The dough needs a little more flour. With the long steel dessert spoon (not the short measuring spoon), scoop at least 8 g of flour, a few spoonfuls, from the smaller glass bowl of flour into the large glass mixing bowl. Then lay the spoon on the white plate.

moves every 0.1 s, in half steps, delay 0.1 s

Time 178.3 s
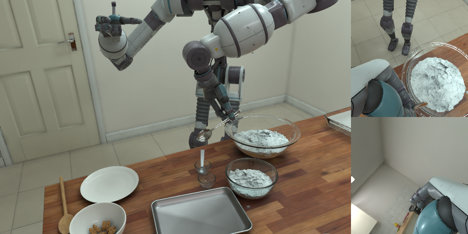C526 R451533524577492437436490424119t521486652i530630654m506630655e413601675 L541612478547573451509440420000t519452653i525435654m507434654e613515503

L410524458489526509500e433516495
L408522457491524510500e432516497
L408524459493524510500e432520499
L407526463495522511500e433524502
L405526462495520509500e428526504
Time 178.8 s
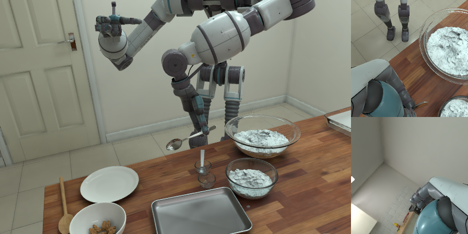C526 R451533524577492437436490424119t521486652i530630654m506630655e413602675 L517619467530572437497435424000t519452653i525436654m507434654e594520501

L404526466497520510500e425528508
L403530468500520508500e424532512
L403526468499518510500e421532515
L402530470502516509500e417536520
L401528470502516509500e416538526
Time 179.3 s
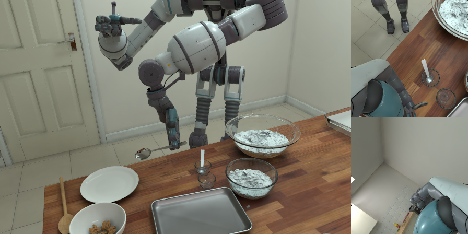C526 R451533524577492437436490424119t521486652i530630654m506630655e413601675 L491626457514573433489434426000t519452653i525436654m507434654e573528504

L402530472500518508500e412540531
L406532473500516508500e413542536
L412534475500514508500e413544542
L428544482500510508500e421548544
L439544487498506508500e429548544
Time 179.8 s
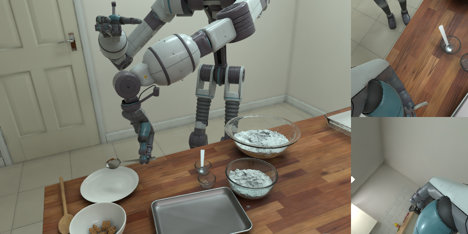C526 R451533524577492437436490424119t521486652i530630654m506630655e413601675 L466634450500575434483435426000t519452653i525436654m507434655e549539513

L455548489498504508500e440556543
L466556496500502506500e449562546
L483542495e465546536
L492530498e481530524
L501518498
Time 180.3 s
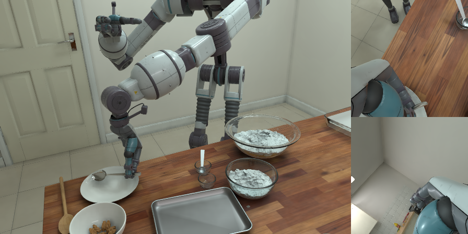C526 R451533524577492437436490424119t521486652i530630654m506630655e413601675 L454646448494575435484435426000t519452653i525436654m507434655e533553526

L500512500
L501504498
hold
hold
hold
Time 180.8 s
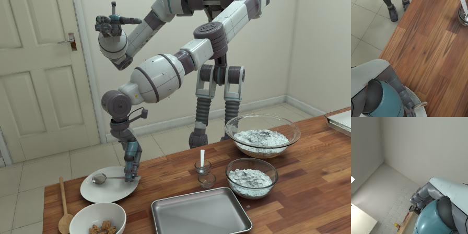C526 R451533524577492437436490424119t521486652i530630654m506630655e413601675 L454649448494575434484434427000t519452653i525436654m507434655e532555528

hold
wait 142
L500502500
L500504500
L500506500
L500506500
